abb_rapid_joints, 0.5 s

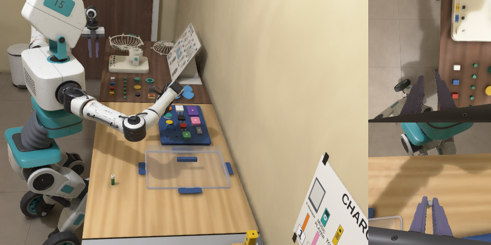R joints 86 69 -76 99 -58 109 -102, 341 -304 100, -41 35 -84, 65 76 0, 12. L joints 136 71 -118 103 -73 102 102, 400 400 161, 1 0 -100, 95 -31 0, 26. Torso joints 207. Base. Camera -403 -1572 1091, 52 66 -55, 82 -56 10
T_ROB_R: MoveAbsJ [85.7,68.8,-76.3,98.6,-57.6,109.0,-101.5], vmax, fine, tool0;
T_ROB_R: g_MoveTo 12.4;
T_ROB_L: MoveAbsJ [136.4,71.3,-118.3,103.1,-73.1,102.3,102.2], vmax, fine, tool0;
T_ROB_L: g_MoveTo 25.7;
Set_torso [207.2];
Set_base [0.0,0.0,0.0];

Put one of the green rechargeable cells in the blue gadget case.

T_ROB_R: MoveAbsJ [86.0,62.4,-74.8,71.3,-63.2,104.6,-93.8], vmax, fine, tool0;
T_ROB_R: g_MoveTo 0.0;
Set_base [-0.1,0.0,0.0];
